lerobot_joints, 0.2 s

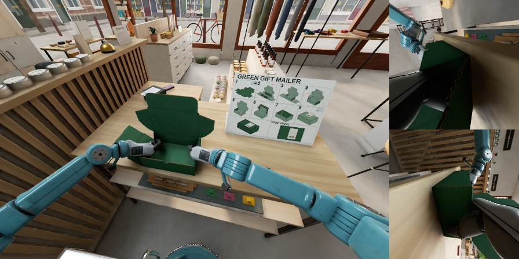R joints 51 25 -72 109 14 -44 -12, 503 35 850, 70 7 -71, 5 99 15, 12, tips 14 43 124, 21 69 124, 4 71 124. L joints 10 50 -16 111 81 -32 -107, 520 248 854, 86 -5 -50, 6 100 1, 0, tips 16 -41 124, 22 -55 125, 4 -51 125. Torso joints 270. Base. Head 8 45. Camera 162 10 1327, 70 10 -70, 14 -99 0
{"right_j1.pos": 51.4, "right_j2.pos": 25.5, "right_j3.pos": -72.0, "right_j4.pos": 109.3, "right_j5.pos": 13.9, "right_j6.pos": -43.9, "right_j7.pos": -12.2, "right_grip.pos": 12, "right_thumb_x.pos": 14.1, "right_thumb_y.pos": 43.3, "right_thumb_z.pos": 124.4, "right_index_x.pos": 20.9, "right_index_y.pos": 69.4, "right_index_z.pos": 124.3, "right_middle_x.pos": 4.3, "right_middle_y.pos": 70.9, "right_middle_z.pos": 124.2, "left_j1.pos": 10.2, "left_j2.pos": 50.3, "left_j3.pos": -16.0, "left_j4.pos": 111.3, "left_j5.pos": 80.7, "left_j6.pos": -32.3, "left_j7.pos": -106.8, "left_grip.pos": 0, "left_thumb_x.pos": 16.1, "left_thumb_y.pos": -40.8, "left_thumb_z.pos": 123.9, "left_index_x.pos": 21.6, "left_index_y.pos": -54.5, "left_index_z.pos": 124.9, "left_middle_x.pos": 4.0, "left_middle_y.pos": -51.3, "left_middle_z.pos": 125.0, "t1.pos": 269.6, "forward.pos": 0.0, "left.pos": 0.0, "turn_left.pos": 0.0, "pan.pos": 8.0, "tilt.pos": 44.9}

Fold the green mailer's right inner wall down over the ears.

{"right_j1.pos": 50.8, "right_j2.pos": 24.9, "right_j3.pos": -72.2, "right_j4.pos": 109.2, "right_j5.pos": 11.7, "right_j6.pos": -44.5, "right_j7.pos": -12.3, "right_grip.pos": 0, "right_thumb_x.pos": 16.1, "right_thumb_y.pos": 55.3, "right_thumb_z.pos": 120.4, "right_index_x.pos": 20.9, "right_index_y.pos": 66.4, "right_index_z.pos": 124.3, "right_middle_x.pos": 4.3, "right_middle_y.pos": 68.9, "right_middle_z.pos": 124.2, "left_j1.pos": 10.0, "left_j2.pos": 49.8, "left_j3.pos": -16.3, "left_j4.pos": 111.1, "left_j5.pos": 81.3, "left_j6.pos": -32.0, "left_j7.pos": -108.3, "left_grip.pos": 0, "left_thumb_x.pos": 18.0, "left_thumb_y.pos": -63.5, "left_thumb_z.pos": 114.0, "left_index_x.pos": 19.9, "left_index_y.pos": -40.9, "left_index_z.pos": 118.8, "left_middle_x.pos": 4.6, "left_middle_y.pos": -44.1, "left_middle_z.pos": 120.8, "t1.pos": 268.7, "forward.pos": 0.0, "left.pos": -0.1, "turn_left.pos": 0.0, "pan.pos": 8.0, "tilt.pos": 44.9}
